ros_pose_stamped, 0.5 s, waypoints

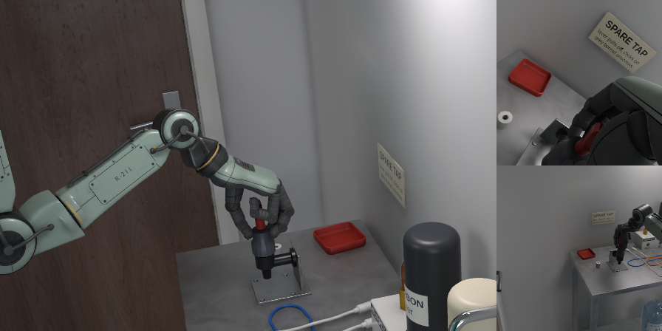R 481 173 136, 1 0 -100, 100 8 1, 26, tips 20 34 148, 31 78 150, 8 79 149, -13 50 69. Camera 467 -1144 821, 1 92 -39, 99 -6 -12
pose: {position: {x: 0.4808, y: 0.1735, z: 0.1359}, orientation: {x: 0.679, y: 0.734, z: 0.001, w: 0.003}}
gripper: {position: 0.0257}
thumb: {thumb_x: 0.0198, thumb_y: 0.0338, thumb_z: 0.1480}
index: {index_x: 0.0313, index_y: 0.0779, index_z: 0.1495}
middle: {middle_x: 0.0080, middle_y: 0.0792, middle_z: 0.1493}
ring: {ring_x: -0.0132, ring_y: 0.0497, ring_z: 0.0690}

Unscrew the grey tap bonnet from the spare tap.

pose: {position: {x: 0.4812, y: 0.1726, z: 0.1364}, orientation: {x: 0.439, y: 0.898, z: 0.001, w: 0.000}}
gripper: {position: 0.0116}
thumb: {thumb_x: 0.0206, thumb_y: 0.0510, thumb_z: 0.1431}
index: {index_x: 0.0298, index_y: 0.0691, index_z: 0.1469}
middle: {middle_x: 0.0082, middle_y: 0.0710, middle_z: 0.1464}
ring: {ring_x: -0.0137, ring_y: 0.0513, ring_z: 0.0673}
